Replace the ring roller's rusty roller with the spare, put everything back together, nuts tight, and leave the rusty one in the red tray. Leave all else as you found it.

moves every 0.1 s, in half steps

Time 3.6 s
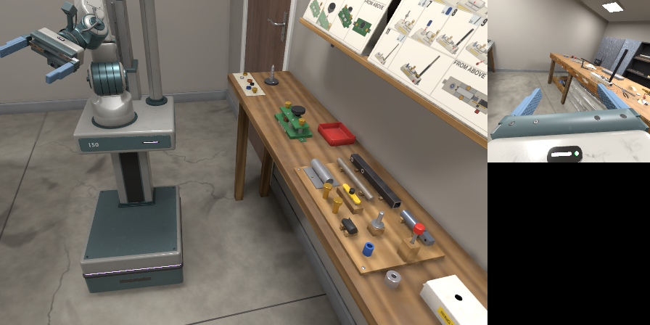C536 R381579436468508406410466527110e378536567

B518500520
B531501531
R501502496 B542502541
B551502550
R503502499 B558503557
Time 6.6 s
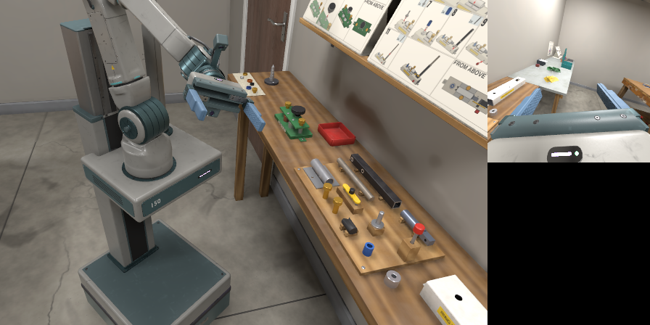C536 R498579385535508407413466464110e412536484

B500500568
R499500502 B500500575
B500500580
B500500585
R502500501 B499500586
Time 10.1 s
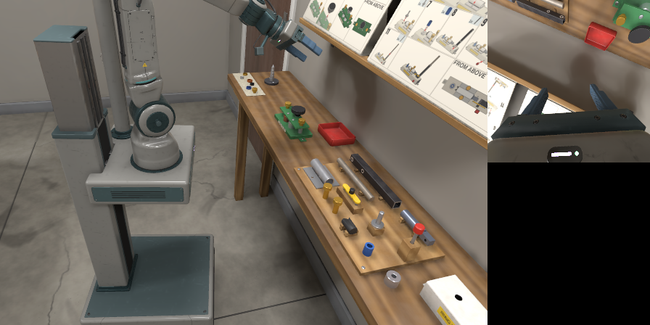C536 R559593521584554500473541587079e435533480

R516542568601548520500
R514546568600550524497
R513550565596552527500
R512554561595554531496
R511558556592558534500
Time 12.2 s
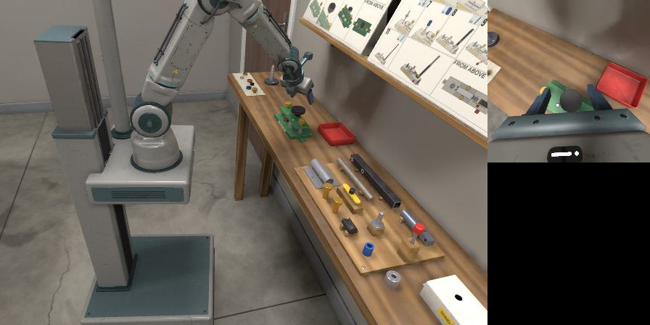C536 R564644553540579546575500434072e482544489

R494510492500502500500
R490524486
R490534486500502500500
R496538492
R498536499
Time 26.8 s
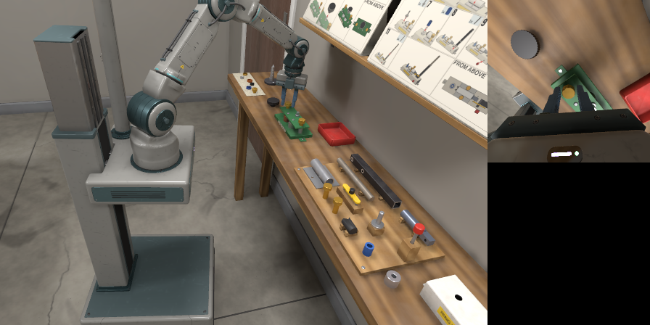C536 R554658565500600500590500457032e483560530

R499500502499612497500
R500500500501574498500
R500500500
hold
R500500500500500500482
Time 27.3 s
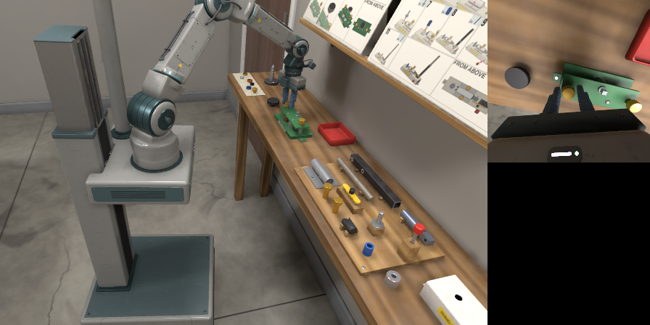C536 R554658565500600500555500417032e480561534

hold
hold
hold
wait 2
R500500500499452502500
R500500500499406502500
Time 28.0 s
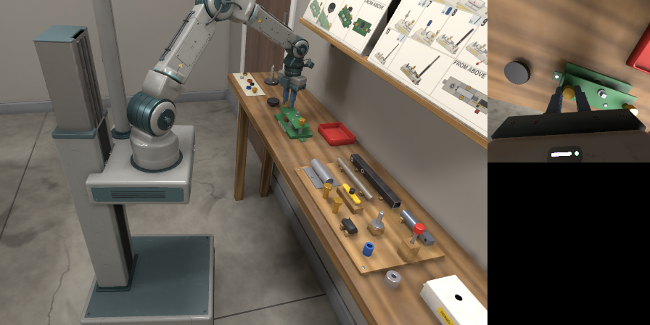C536 R554658565500600500571500429024e481561534

R501500498499382502500
R501500498501380503500
R501500498501380503500
R501500498501380503500
R501500498501380503500
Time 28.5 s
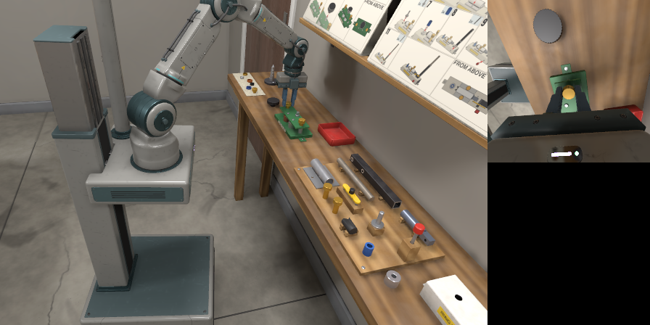C536 R554658565501600500597499525024e485559527

R501500498499380502500
R501500498499380504500
R501500498499380504500
R501500498499380504500
R501500498499380502500
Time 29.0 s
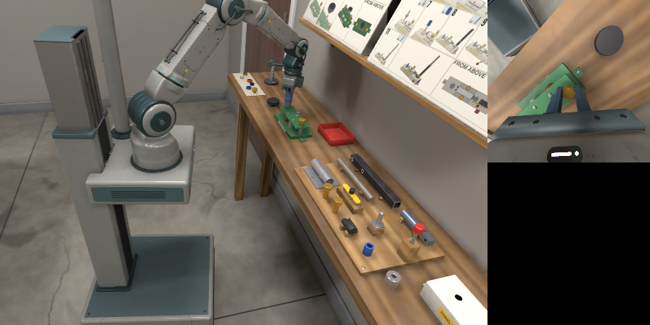C536 R553658565501600500527500596024e490558520

R501500496499380502500
R503502497499380502500
R503502497499380504500
R503502497499380504500
R503502499499380502500
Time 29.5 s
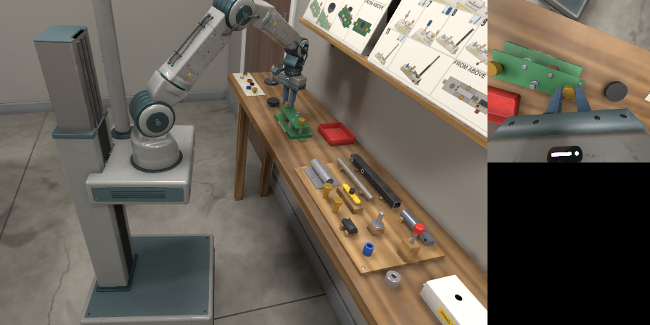C536 R553658565500600500430500571024e495559513

R503502499500380500500
R503502499499380502500
R503502497499380502500
R503502497501378503500
R503502497501378503500
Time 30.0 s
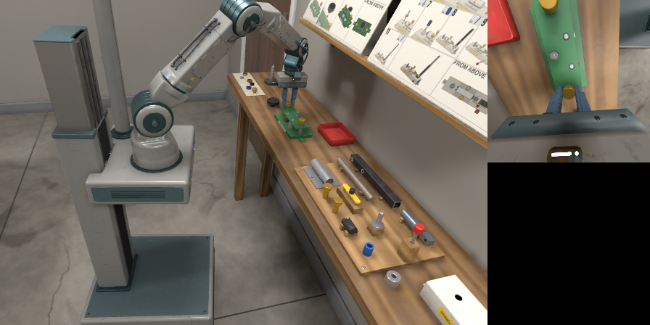C536 R553658565501600500403501475024e500561507

R503502497499380502500
R503502497499380502500
R501502496499380504500
R501502496499380504500
R501502496499380504500
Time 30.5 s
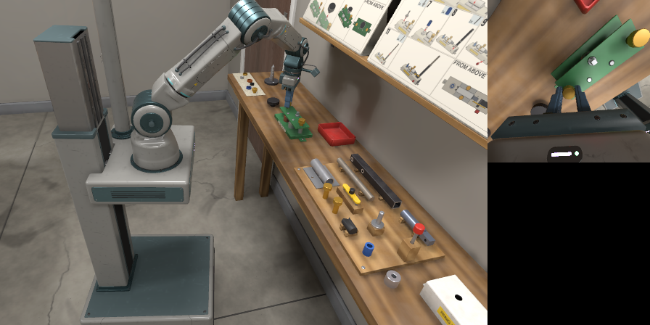C536 R553658566501600501463501407024e506564500

R501502496497380501500
R501502496497380501500
R503502497497388501500
R503502497497424501500
R503502497497468501510
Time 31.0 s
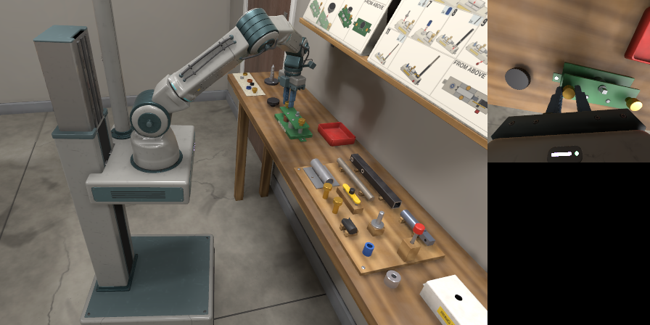C536 R553658566500600500555500417025e512569495

R503502497497496501508
R501502498500512500500
R498502499500550500500
R498500499499592497500
R497500501499616497500
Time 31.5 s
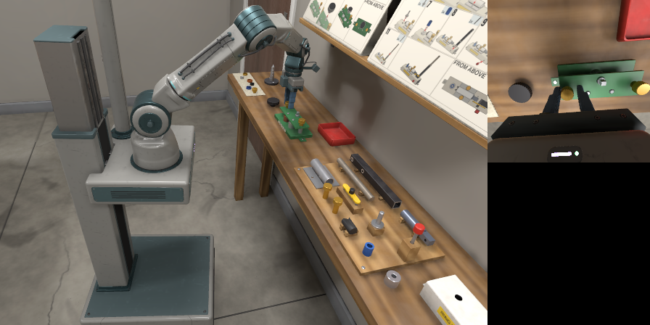C536 R554658565500600500516500401032e510568496

R497498501501620498500
R498500499501620498500
R500500500500620500500
R500500500500620500500
R501498498499620497500
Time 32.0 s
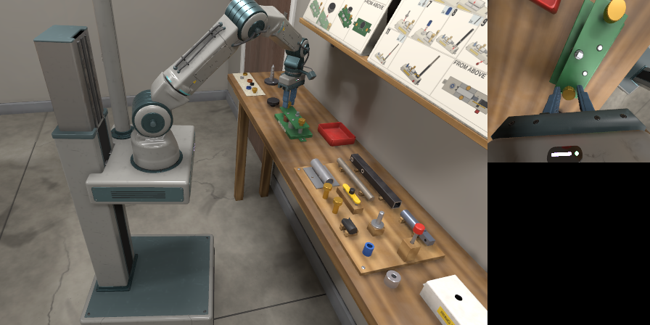C536 R554658565500600500423500436032e504563503

R501498498499620497500
R499498502499620497500
R500500500500620500500
R500500500500620500500
R500500500501620498500
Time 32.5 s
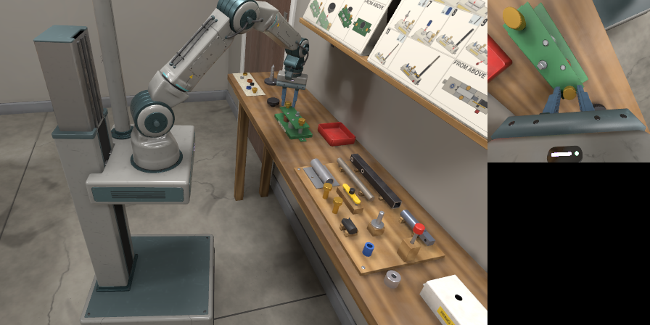C536 R554658565500600500406500535032e498560510

R500500500499620497500
R498500499499620497500
R500498500500620500500
R500498500500620500500
R500500500500620500500
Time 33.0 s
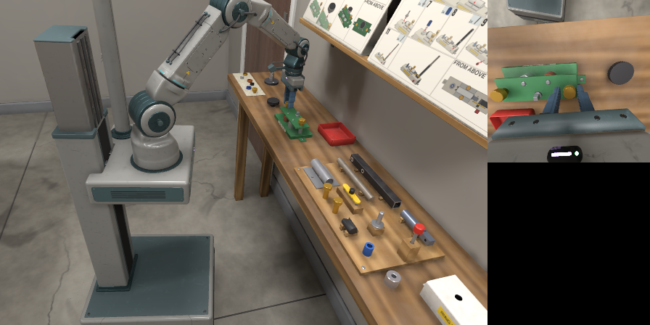C536 R554658565500600500483500599032e493559517

R500500500499620497500
R500498500499620497500
R500498500499618497500
R500500500500618500500
R498500499500620500500
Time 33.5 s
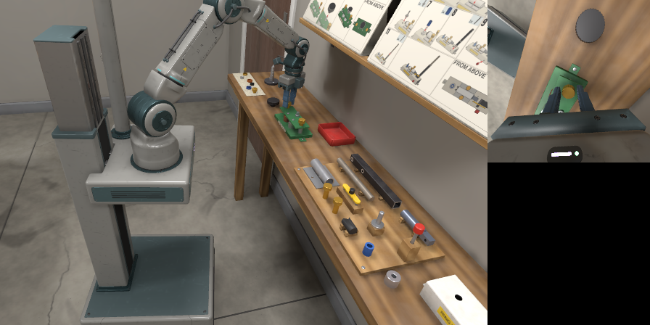C536 R554658565500600500576500565032e488559523

R498500499501620498500
R497500501499620497500
R500500500498620499500
R502500501500620500500
R500500500501620498500
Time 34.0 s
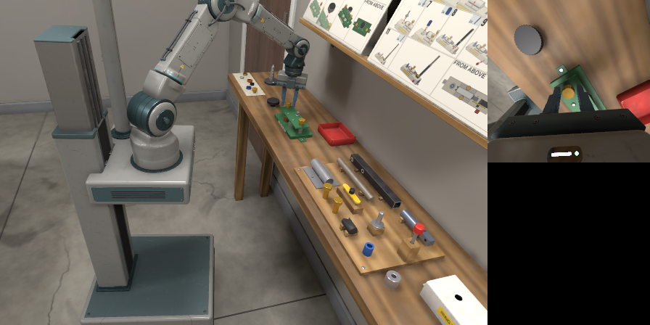C536 R554658565500600500594500466032e483560530

R498500499499620497500
R500500500498612499500
R500500500500574500500
R500500500500530500500
hold
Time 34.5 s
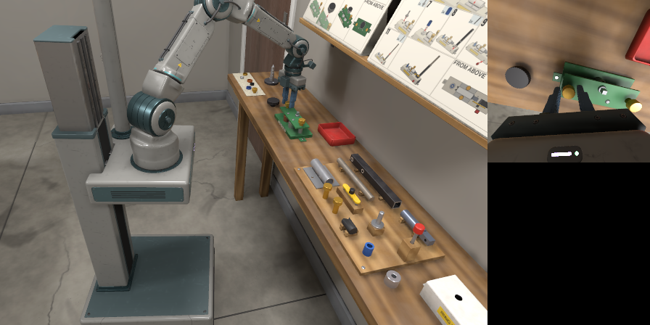C536 R554658565500600500555500416032e479561535

R500500500500500500482
hold
hold
hold
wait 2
R500500500500452500500
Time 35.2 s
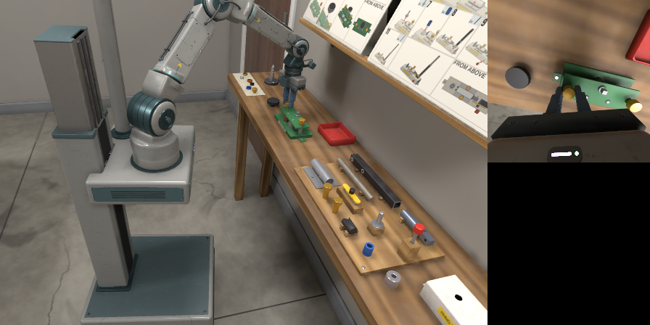C536 R554658565500600500556500417024e479562535

R501500498500406500500
R501500498500380500500
R501500498499380502500
R501500498499380502500
R501500498501380503500
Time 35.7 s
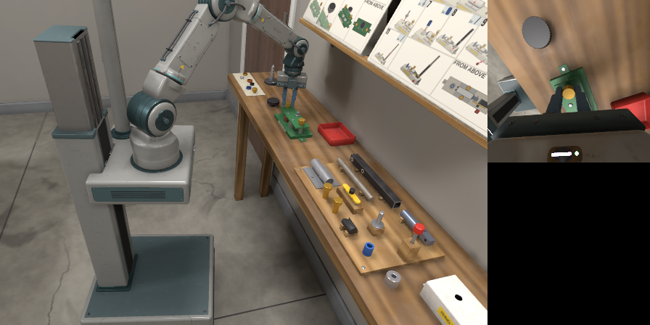C536 R554658565501600499600499505024e483559529

R501500498501380503500
R501500498501380503500
R501500498499380502500
R501500498499380502500
R501500498499380504500
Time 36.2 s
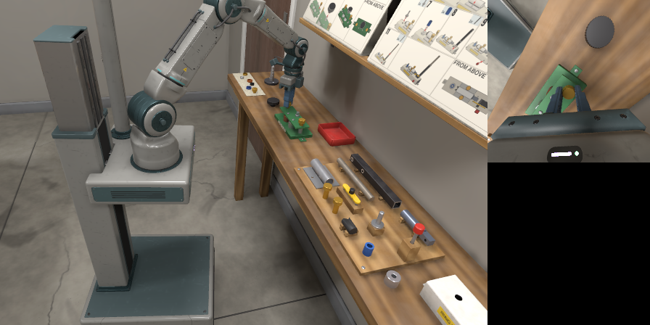C536 R554658565501600500546499589024e488558522

R501500498499380504500
R501500498499380504500
R501500498499380502500
R501500496499380502500
R503500497499380502500
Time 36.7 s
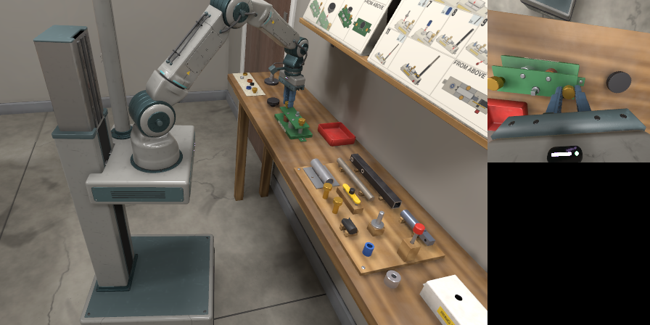C536 R553658565500600500446500584024e493558515

R503500497499380502500e527508469
R503500497499380502500
R503502497499380502500
R501502496499380502500
R501502496499380502500
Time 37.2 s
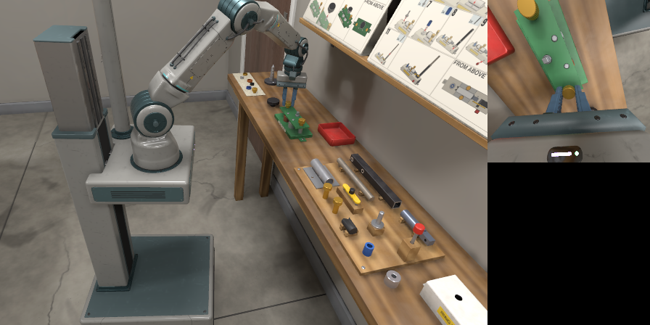C536 R553658565501600500400501496024e499560508

R501502496499380502500
R501502496499380504500
R501502496499380504500
R503502497499380504500
R503502497499380502500
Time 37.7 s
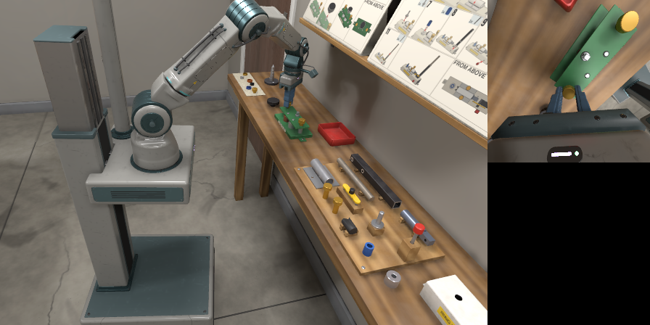C536 R553657566501600501454501411024e505563502

R503502497499380502500
R503502497499380502500
R503502497497380501500
R503502497497386501500
R503502497497424501500
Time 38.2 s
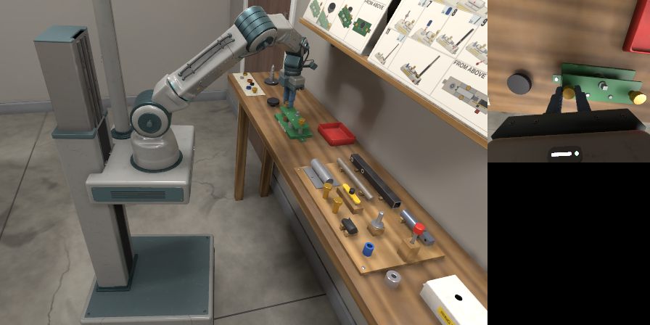C536 R553657566501600501550500414024e510568495

R503502497497468501510
R503502497497496501508
R501502496498512499500
R498502499500550500500
R498500499500592500500
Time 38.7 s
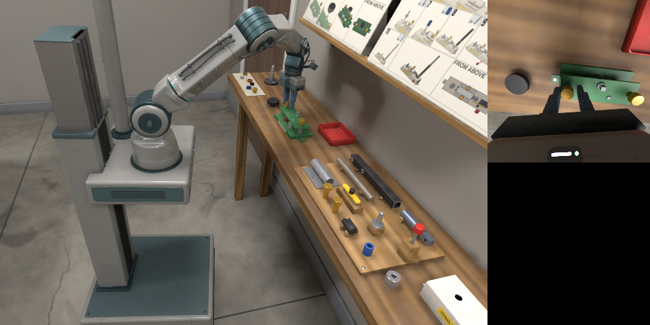C536 R554658565500600500536500407032e511568495

R500500500501616498500e481482521
R499498502499620497500
R497500501499620497500
R499498502499620497500
R498500499501620498500
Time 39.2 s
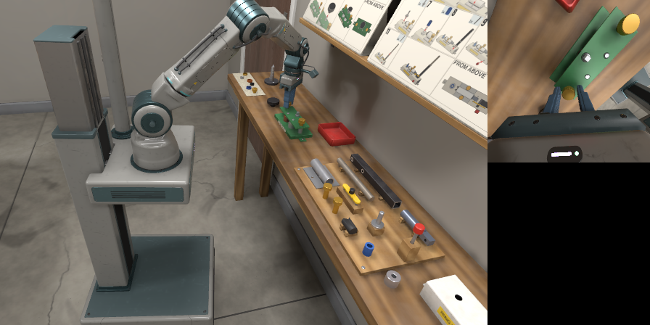C536 R554658565500600500446500416032e505564502

R501498498501620498500
R501500498500620500500
R500498500500620500500
R500500500498620499500
R500500500499620497500
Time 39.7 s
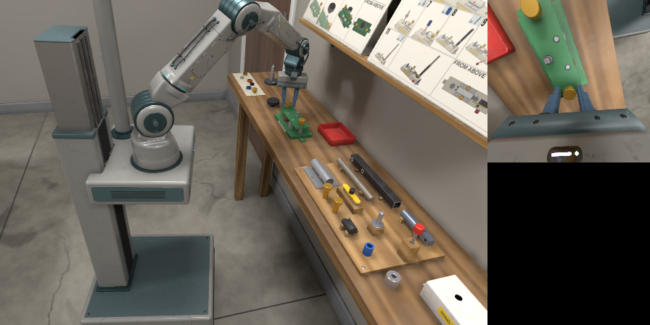C536 R554658565500600500401500514032e499560508

R500500500499620497500
R498498499501620498500
R498498499500620500500
R500500500500620500500
R500500500499620497500
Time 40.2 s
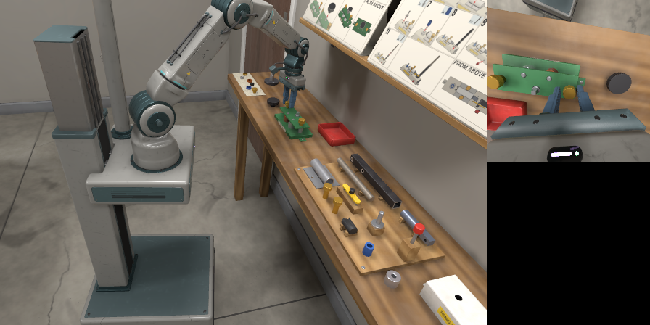C536 R554658565500600500463500593032e494559515

R500500500499620497500
R500498500501620498500
R500500500500620500500
R500500500500618500500
R499500502498618499500
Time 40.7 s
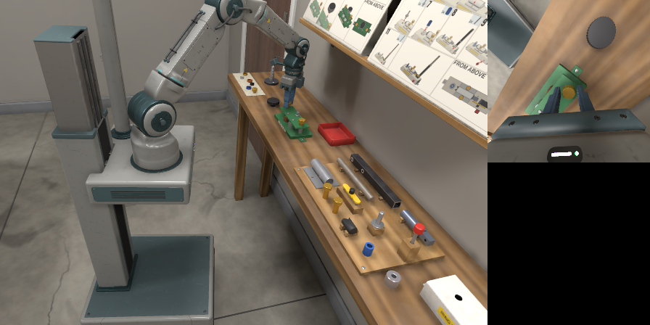C536 R554658565500600500561500579032e489558522

R500500500499620497500
R500500500499620497500
R500500500501620498500
R500498500500620500500
R498500499500620500500
